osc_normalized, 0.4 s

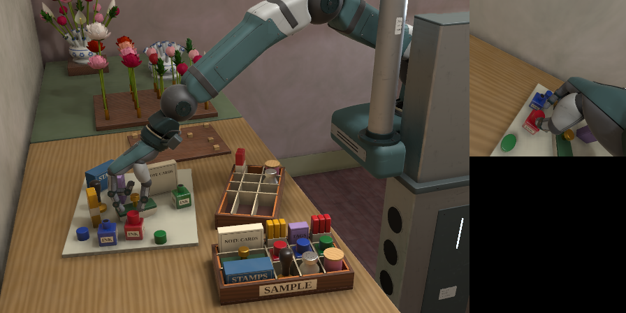R -29 719 83, -22 4 -98, 20 98 0, 13, tips 15 27 124, 15 66 126, 6 44 74. Base. Camera -974 740 637, 87 -23 -44, -26 -96 -2

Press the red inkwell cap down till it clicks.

[0.000, 0.000, 0.000, 0.000, 0.000, 0.000, 0.90, 0.001, 0.032, 0.000, 0.001, -0.035, 0.003, 0.000, 0.000, 0.000, 0.000, 0.000, 0.000]
